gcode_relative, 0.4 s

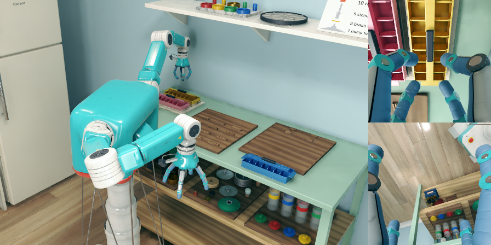R 390 -314 206, 0 0 -100, 0 100 0, 126, tips 0 -73 123, 72 0 123, 0 72 123, -72 0 123. L 60 816 155, 1 0 -100, -38 93 -1, 40, tips 0 27 123, 27 0 123, 0 -27 123, -27 0 123. Base. Camera 682 -1434 1006, -23 87 -44, 96 27 2

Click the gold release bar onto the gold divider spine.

T2 G91 G1 X1.1 Y-0.4 Z37.7 A0.0 B0.0 C0.0 S40.0
